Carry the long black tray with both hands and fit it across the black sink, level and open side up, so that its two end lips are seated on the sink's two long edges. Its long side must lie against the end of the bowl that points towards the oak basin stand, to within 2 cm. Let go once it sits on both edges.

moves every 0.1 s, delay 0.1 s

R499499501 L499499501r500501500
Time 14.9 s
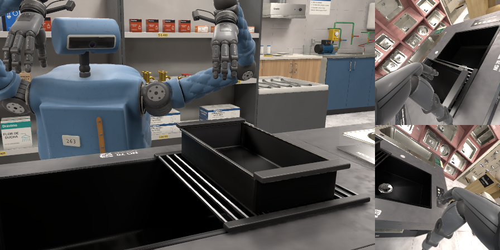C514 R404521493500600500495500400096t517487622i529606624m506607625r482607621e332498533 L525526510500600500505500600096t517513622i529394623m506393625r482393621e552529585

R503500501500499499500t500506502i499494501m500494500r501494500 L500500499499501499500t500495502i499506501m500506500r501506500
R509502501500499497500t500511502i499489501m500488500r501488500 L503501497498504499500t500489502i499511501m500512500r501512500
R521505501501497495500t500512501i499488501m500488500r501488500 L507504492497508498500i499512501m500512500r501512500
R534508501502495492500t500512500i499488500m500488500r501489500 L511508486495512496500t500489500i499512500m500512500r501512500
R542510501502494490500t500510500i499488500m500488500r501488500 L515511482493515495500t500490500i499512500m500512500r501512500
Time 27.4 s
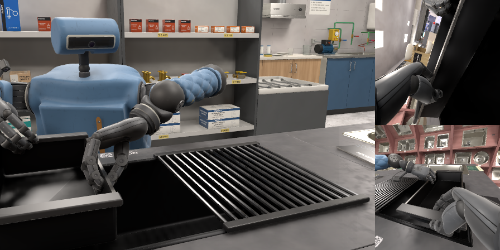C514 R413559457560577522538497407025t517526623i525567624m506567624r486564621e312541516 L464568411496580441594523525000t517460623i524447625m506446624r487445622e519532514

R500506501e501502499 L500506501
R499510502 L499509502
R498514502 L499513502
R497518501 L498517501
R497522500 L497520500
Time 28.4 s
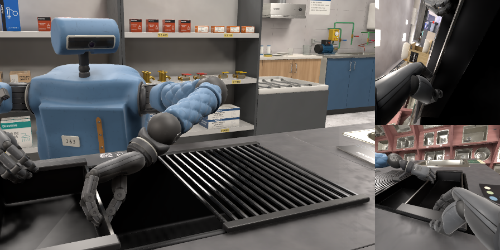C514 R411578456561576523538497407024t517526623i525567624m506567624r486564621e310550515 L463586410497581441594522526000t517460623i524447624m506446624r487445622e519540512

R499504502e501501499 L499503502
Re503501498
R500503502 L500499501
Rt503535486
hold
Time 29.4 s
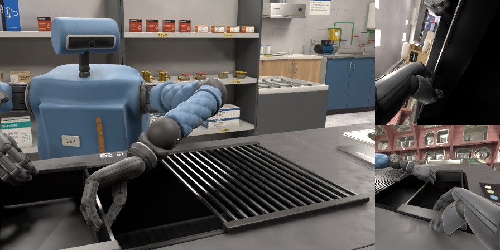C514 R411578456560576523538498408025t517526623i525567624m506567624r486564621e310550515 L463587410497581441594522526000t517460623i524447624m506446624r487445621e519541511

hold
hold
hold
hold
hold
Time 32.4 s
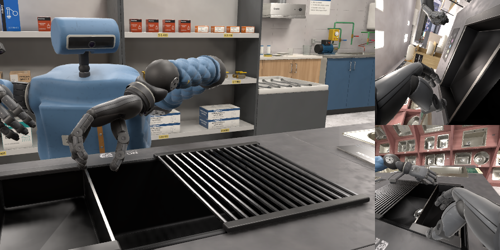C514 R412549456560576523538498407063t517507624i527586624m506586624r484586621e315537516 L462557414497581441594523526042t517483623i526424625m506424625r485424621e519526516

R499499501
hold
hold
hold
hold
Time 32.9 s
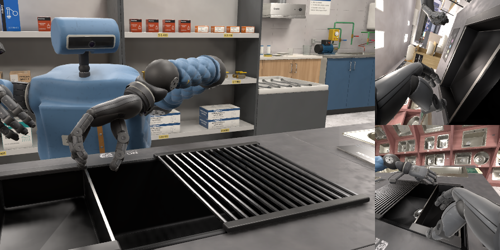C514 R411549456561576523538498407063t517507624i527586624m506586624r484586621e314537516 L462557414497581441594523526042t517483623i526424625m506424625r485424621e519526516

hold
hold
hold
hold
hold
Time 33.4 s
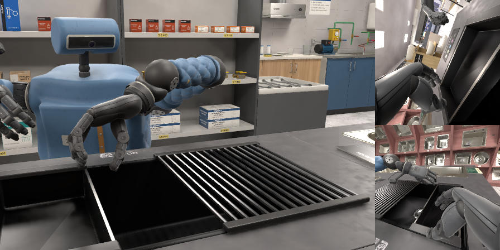C514 R411549456561576523538498407063t517507624i527586624m506586624r484586621e314537516 L462557414497581441594523526042t517483623i526424625m506424625r485424621e519526516

hold
hold
hold
hold
hold
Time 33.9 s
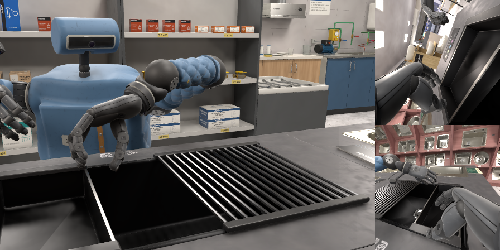C514 R411549456561576523538498407063t517507624i527586624m506586624r484586621e314537516 L462557414497581441594523526042t517483623i526424625m506424625r485424621e519526516

hold
hold
hold
hold
hold
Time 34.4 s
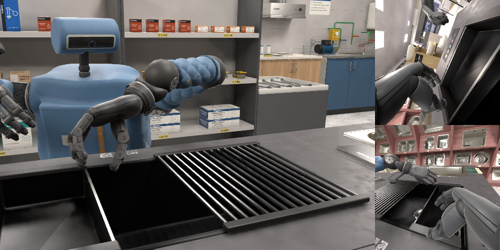C514 R411549456561576523538498407063t517507624i527586624m506586624r484586621e314537516 L462557414497581441594523526042t517483623i526424625m506424625r485424621e519526516

done
